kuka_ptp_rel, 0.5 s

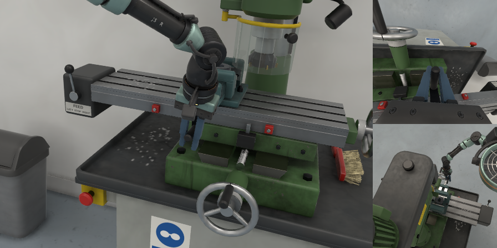R joints 35 78 -116 74 105 -59 -55, 487 83 172, -15 28 -95, -99 0 16, 18. Torso joints 705. Camera 676 -627 539, -25 88 -40, 95 30 7

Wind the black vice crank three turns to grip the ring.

PTP_REL {A1 9.08, A2 9.52, A3 0.10, A4 23.22, A5 -2.42, A6 1.25, A7 12.83}
GRIP(12.0)
SET_torso({t1 6.7})
